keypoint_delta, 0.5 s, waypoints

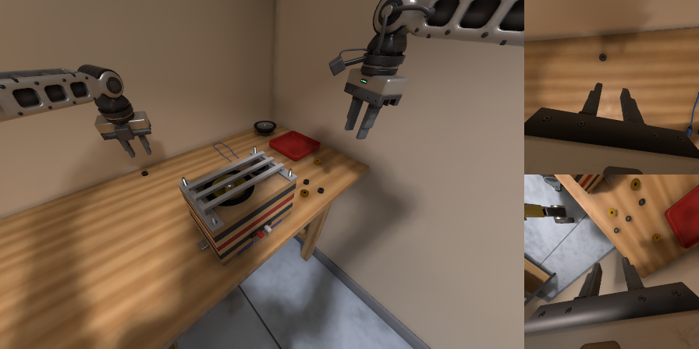R 228 189 395, 0 100 0, -23 0 97, 37. L -383 299 467, -11 98 16, 92 4 40, 34. Base. Head 0 40. Camera 1304, 0 64 77, 100 0 0

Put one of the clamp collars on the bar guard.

R500500500 L448547528489496515499500496 B500500500
